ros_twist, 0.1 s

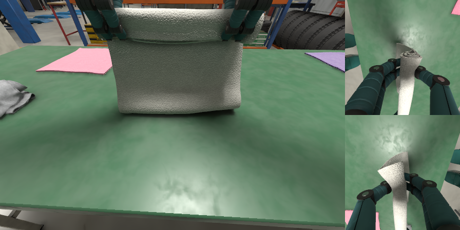R 449 -101 990, 1 3 -100, -100 -2 -1, 10, tips 0 -21 145, 12 5 146, -12 7 146. L 449 97 990, 1 -3 -100, 100 -1 1, 8, tips 0 24 145, 12 -2 145, -12 -2 146. Base. Head 0 43. Camera 191 0 1037, 73 0 -68, 0 -100 0

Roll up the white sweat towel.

right_twist: {linear: {x: 0.071, y: 0.006, z: -0.045}, angular: {x: 0.01, y: -0.09, z: 0.01}}
right_gripper: {position: 0.000}
right_thumb: {thumb_x: 0.000, thumb_y: 0.000, thumb_z: 0.000}
right_index: {index_x: 0.000, index_y: 0.000, index_z: 0.000}
right_middle: {middle_x: 0.000, middle_y: 0.000, middle_z: 0.000}
left_twist: {linear: {x: 0.069, y: 0.000, z: -0.047}, angular: {x: 0.00, y: -0.13, z: 0.00}}
left_gripper: {position: 0.000}
left_thumb: {thumb_x: 0.000, thumb_y: 0.000, thumb_z: 0.000}
left_index: {index_x: 0.000, index_y: 0.000, index_z: 0.000}
left_middle: {middle_x: 0.000, middle_y: 0.000, middle_z: 0.000}
cmd_vel: {linear: {x: 0.000, y: 0.000}, angular: {z: 0.00}}
head: {pan: 0.00, tilt: 0.00}
